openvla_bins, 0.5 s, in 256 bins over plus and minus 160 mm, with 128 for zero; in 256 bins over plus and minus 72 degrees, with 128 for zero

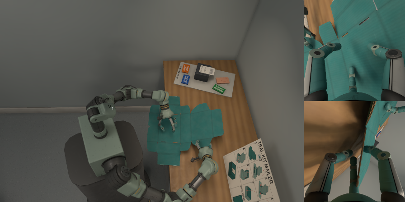R 333 282 1570, 3 -39 92, 3 -92 -39, 24, tips 0 -14 147, 28 17 150, -13 4 147. L 127 192 1657, 25 94 23, -96 20 20, 81, tips 0 45 147, 39 -22 147, -44 -35 146. Base. Camera 2356, 0 -57 -82

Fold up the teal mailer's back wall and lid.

133 132 133 127 130 130 7 128 128 128 117 121 122 127 129 128 128 128 128 128 128 128 136 128 128 128 128 128 128 131 136 127 128 128 128
